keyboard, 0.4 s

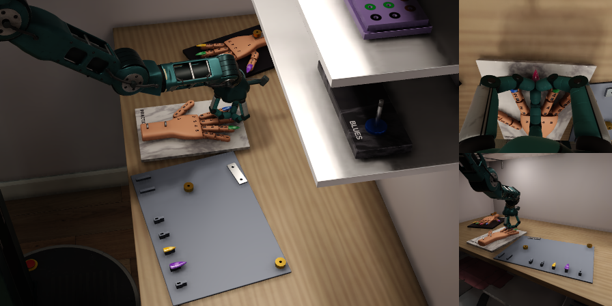R 12 1360 1455, 0 100 0, -29 0 -96, 3, tips 0 -11 135, 8 5 135, -8 5 135. Base. Camera 1389, 0 72 70, 100 0 0

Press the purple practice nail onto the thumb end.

> r4 z26 thumb 0 -9 1 index 8 6 1 middle -10 6 2
